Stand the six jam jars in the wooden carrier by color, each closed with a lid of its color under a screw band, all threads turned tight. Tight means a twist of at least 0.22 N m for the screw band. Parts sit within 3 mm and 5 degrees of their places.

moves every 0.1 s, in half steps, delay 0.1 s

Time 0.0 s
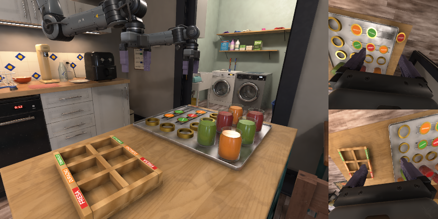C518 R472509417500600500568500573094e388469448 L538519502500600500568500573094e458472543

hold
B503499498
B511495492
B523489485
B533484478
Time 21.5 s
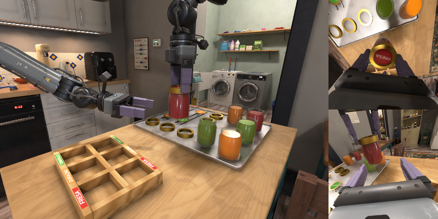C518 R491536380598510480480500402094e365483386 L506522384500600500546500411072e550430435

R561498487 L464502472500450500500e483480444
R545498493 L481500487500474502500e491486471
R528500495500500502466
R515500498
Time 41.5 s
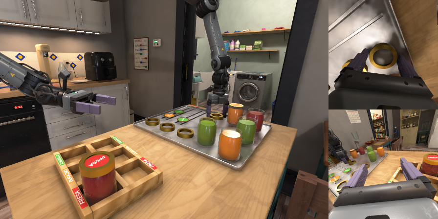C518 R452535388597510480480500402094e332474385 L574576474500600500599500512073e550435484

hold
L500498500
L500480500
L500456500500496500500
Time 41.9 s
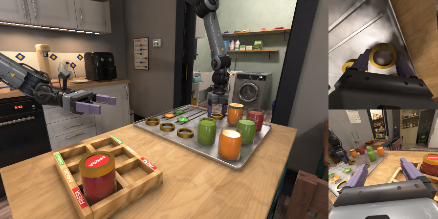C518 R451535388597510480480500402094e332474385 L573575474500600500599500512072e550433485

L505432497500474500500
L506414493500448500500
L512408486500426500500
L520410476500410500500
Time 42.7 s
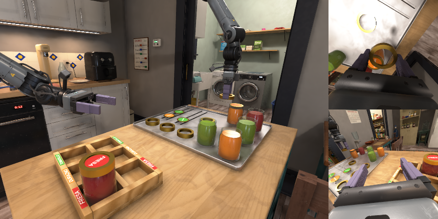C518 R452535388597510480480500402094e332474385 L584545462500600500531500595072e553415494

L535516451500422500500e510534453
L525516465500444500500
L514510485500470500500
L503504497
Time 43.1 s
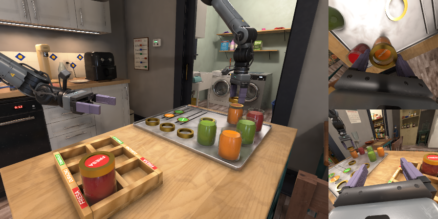C518 R452535388597510480480500402094e332474385 L590548454500600500487500599072e555420486

hold
L500500500
hold
L500506500
L500514500
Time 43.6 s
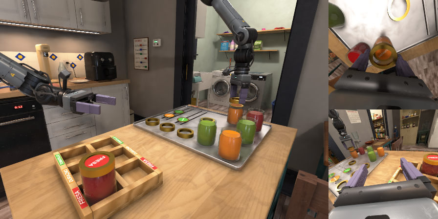C518 R452535388597510480480500402094e332474385 L590548454500600500487500599072e555421486

L500524502
L501528502
L500522500
L500510500500500498500
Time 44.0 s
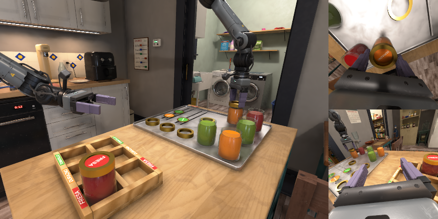C518 R451535388597510480480500402094e332474385 L590553454500600500487500599072e554425483

hold
L500504500
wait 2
L500506500500526500500
L500506500500556500500
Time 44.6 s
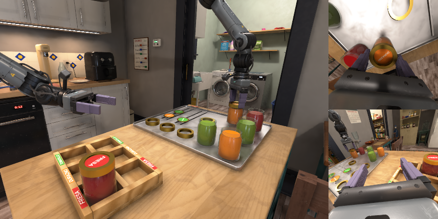C518 R452535388597510480480500402094e332474385 L590553454500600500490500599072e554425483

L498506500500580500500
L499506498500596500500
L499506498500602500500
L499506498500604498500e505494487
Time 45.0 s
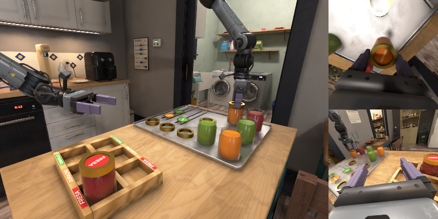C518 R452535388597510480480500402094e332474385 L591553454500600500551500586072e555424482

L496506499500606498500
L496506499500606500500
L496506501500604500500
L496506501500604498500
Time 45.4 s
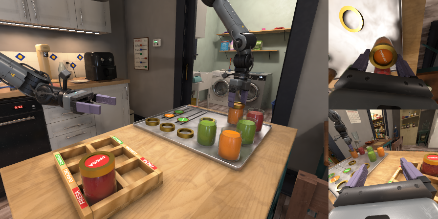C518 R452535388597510480480500402094e332474385 L591553454500600500597500524072e556422480

L496506501500604498500e505494487
L496506501500604500500
L498506501500606500500
L498506501500606498500
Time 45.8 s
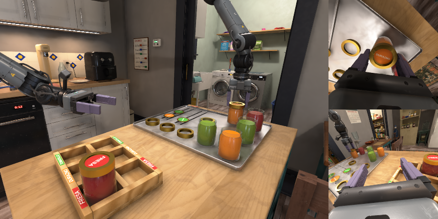C518 R452535388597510480480500402094e332474385 L591554454500600500585500448072e556421478

L498506501500604498500
L498506501500604500500
L498506501500604500500
L498506501500606500500e498500500
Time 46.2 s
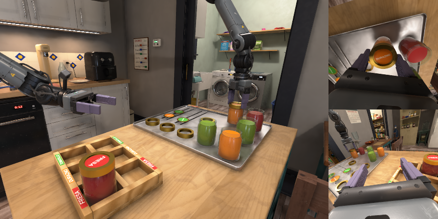C518 R452535388597510480480500402094e332474385 L591554454500600500522500402072e557420476

L498506501500606500500
L498506501500604500500e497504503
L498506501500604500500
L497506503500604500500
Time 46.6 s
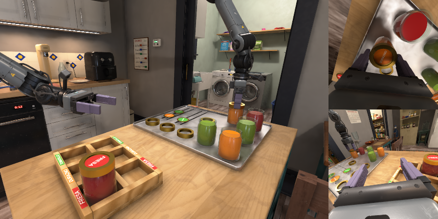C518 R452535388597510480480500402094e332474385 L591554454500600500445500416072e557420476

L498506501500604500500e497504503
L498506501500602500500
L497506503500590500500
L498506501500574500500
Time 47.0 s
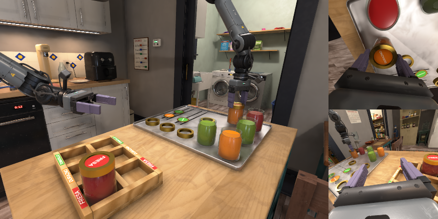C518 R452535388597510480480500402094e332474386 L591554454500600500402500478072e557420476

L498506501500550500500e500506498
L498502501500528500500
L496484501500514500500e499492520
L492462498500502500500
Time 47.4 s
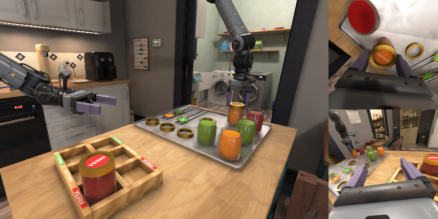C518 R452535388597510480480500402094e332474385 L590554454500600500401500510072e557419478

L478444482500484500500
L458434461500468500500
L441440448498452500500
L434452444498440501500
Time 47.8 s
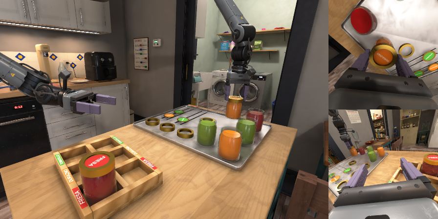C518 R451535388597510480480500402094e332474385 L583542448501600500400501494072e556412486

L428460441500436502500
L429464439500438500500
L427466438500438500500
L427470438500436502500
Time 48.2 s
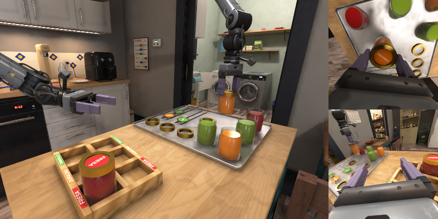C518 R451535388597510480480500402094e332474385 L567533435501600500415501448072e557411486

L427472436498436501500
L427472438500436500500
L424474440500436500500e508508452
L425476438500436500500
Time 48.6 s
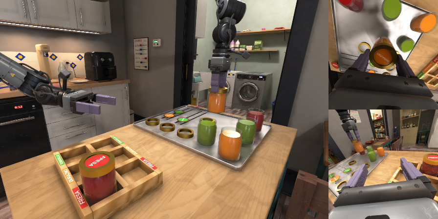C518 R451535388597510480480500402094e332474385 L551527421501600500450501414072e558413478

L425478438500436502500
R504500499 L425480436498434501500
R524500496 L425480436500434500500
R548500489 L423482437500436500500e495518420
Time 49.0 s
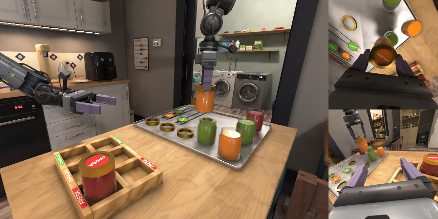C518 R452535388597510480480500402094e333475385 L534523407500600500497500400072e559417463

R575500482 L425484436500436500500e492512416
R592500478 L425486438500436502500e485516414
R604500479 L425488436500436502500e478520414
R606500479 L425490438500436500500
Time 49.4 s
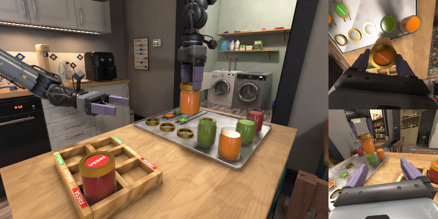C518 R470535384597510480480500402094e347480385 L517520393500600500545500411072e556421444

R605500477 L430496441500436500500
R602500478 L437504449500438502500e467510426
R592498480 L455512464498450500500e472504441
R576498484 L475516477498464500500e478512466
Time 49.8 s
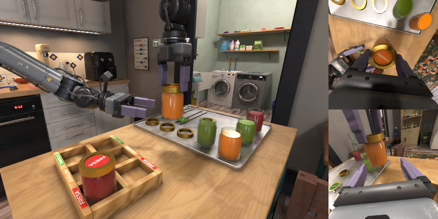C518 R493535380598510480480500402094e367482385 L502521380500600500580500441072e549425428

R554502489 L486512490500480502500
R534502494500500500466
R517498496
hold
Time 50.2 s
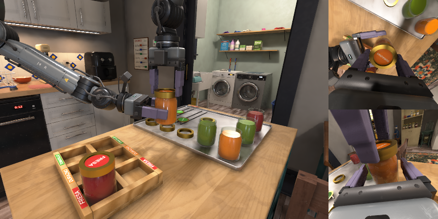C518 R504535378597510480480500402094e375482386 L500523378500600500587500451072e548426427

L500498500
hold
hold
hold
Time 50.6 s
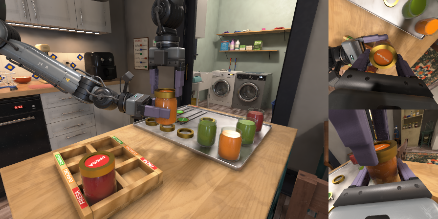C518 R504535377597510480480500402073e375482386 L500523379500600500587500451072e548426427

R500500500
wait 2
L500498498500540500500
L500498498500582500500
L500496498498594500500e499480487
L500498500498594500500
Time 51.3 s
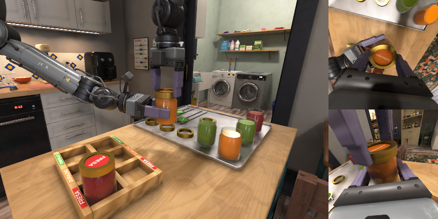C518 R504535377597510480480500402073e375482386 L500523378500600500561500421072e548424425

L500498500500596500500
L500498500500596500500
L500498500498594500500e499478487
L500498500498594500500
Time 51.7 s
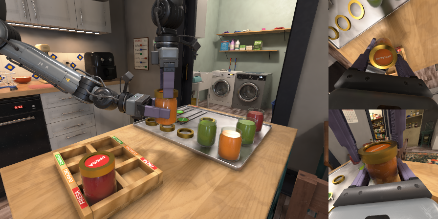C518 R504535377597510480480500402073e375482386 L500523379500600500493500400072e548420423

L500496498500596500500
L500498498500596500500
L500498500500594500500e496478484
L502498500498594500500
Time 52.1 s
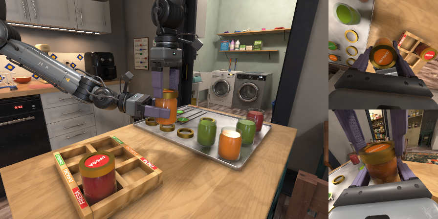C518 R504535377597510480480500402073e375482386 L499524379500600500428500431072e547416420

L502498500498596500500
L500498500500596500500
L500498498500594500500e492474482
L500498498500590500500
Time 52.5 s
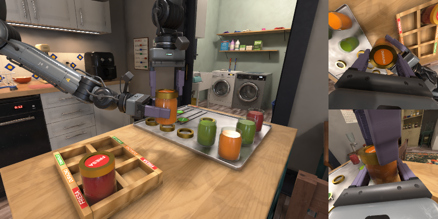C518 R504535377597510480480500402073e375482386 L500524379500600500400500497072e546411417

L502496499500568500500
L502498500500544500500
L500498500500532500500
L500498500499526498500
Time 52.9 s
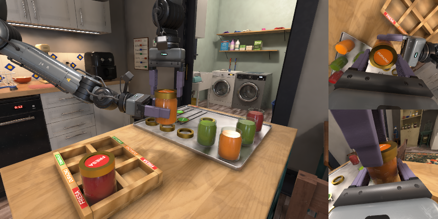C518 R504535377597510479479500402073e376482387 L500524379499600500409499541072e545409415

L500498500500520498500
R500500500500498500500 L500496500500498500500
R501498496500498500500 L500496498498496500500
hold
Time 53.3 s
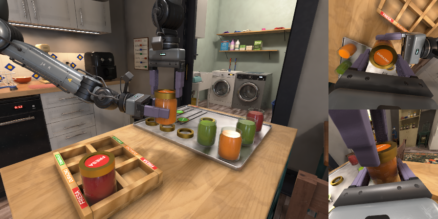C518 R504535377597509478478500402073e376483387 L500524379500600500411500546072e545408415

hold
hold
L500498500502508500500
R500500500500500500521 L500498500502516500500
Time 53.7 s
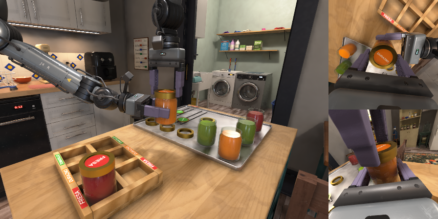C518 R504535377597509478477500403073e376483387 L500524378500600500411500546072e545408415

L500498502502516500500
hold
hold
hold
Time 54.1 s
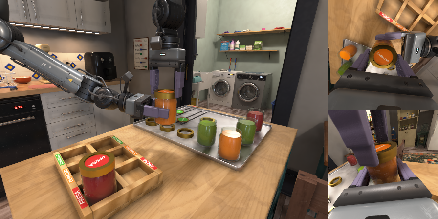C518 R504535377597509475475500403081e376483388 L500524379499600501415499552072e545408415

R500500498
R496500499
R474500506502496500500 L502496500500498500500
R447502513501494502500
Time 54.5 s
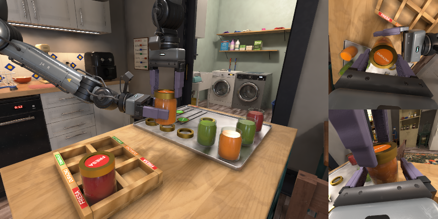C518 R503535377597509478478500403094e373483386 L500524379500600501415499553072e545408415

R418502514 L499498498500498500500
R404500505500498500500
R408500473
R424500435 L498496500500496500500
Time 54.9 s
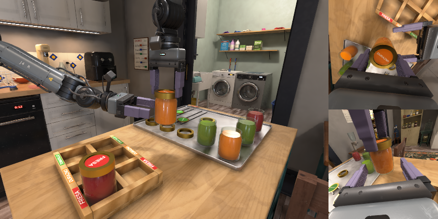C518 R485535378597511480480500402094e355481382 L499524379499600501415499552072e545408414

R442498411 L484492490500478500500
R457500400 L464490479500458500500
R466500397 L443492465500440500500
R471500394 L428494459500426500500
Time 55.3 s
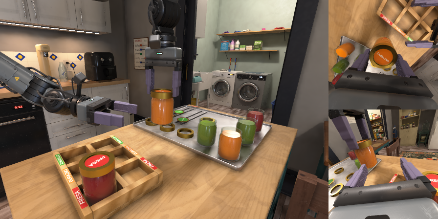C518 R472535358598510480480500402094e347476372 L494523375500600501405499531072e541411410

R476500393 L419498455500420500500
R480502392 L417500454500420500500e437532447
R484502393 L415500454500420500500
R486500393 L415500452500420500500
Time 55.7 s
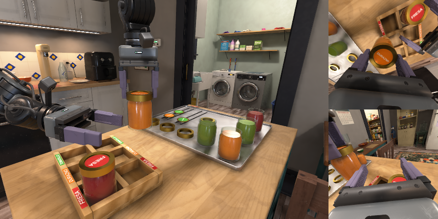C518 R467535334598510481480500402094e348472363 L476523365499600501404500471072e528419399

R486500391 L417502454500420500500
R488500392 L417502454500420500500
R492500401 L422502458500418500500
R493500412 L431500462500422500500e428508467
